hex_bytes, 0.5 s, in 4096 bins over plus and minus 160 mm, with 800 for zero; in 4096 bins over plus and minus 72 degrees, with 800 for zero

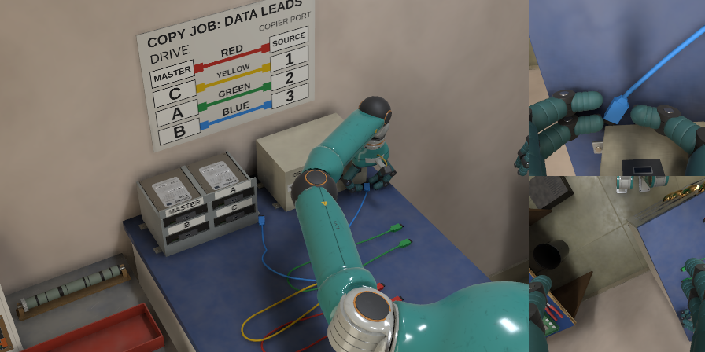R 517 966 1210, 0 100 0, -100 0 -4, 126, tips 0 -75 146, 12 74 147, -12 74 147. L 201 1288 1537, -3 100 7, -93 0 -36, 24, tips 0 21 130, 12 -20 131, -12 -19 130. Base. Camera 1290, -2 63 78, 100 4 0

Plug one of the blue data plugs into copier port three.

800800800800800800000800800800800800800800800800801802824800800800E168007C57FF80085E7EA8008497F6800800800
